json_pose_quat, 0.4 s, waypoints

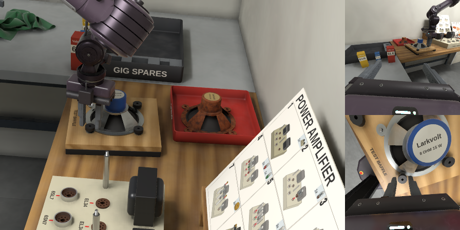R 345 -205 63, 0 -1 -100, 50 -87 0, 30. L 408 350 162, 38 -91 -15, -93 -37 -8, 110. Base. Camera -425 -1094 840, 66 53 -53, 67 -73 10
{"right": {"position": [0.345, -0.205, 0.063], "rotation": [0.002, 0.966, 0.259, -0.002], "gripper": 0.030}, "left": {"position": [0.408, 0.350, 0.162], "rotation": [0.338, 0.612, -0.449, 0.556], "gripper": 0.110}, "base": [0.000, 0.000, 0.000]}

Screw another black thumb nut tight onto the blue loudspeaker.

{"right": {"position": [0.345, -0.205, 0.061], "rotation": [0.000, 0.744, 0.668, 0.000]}}
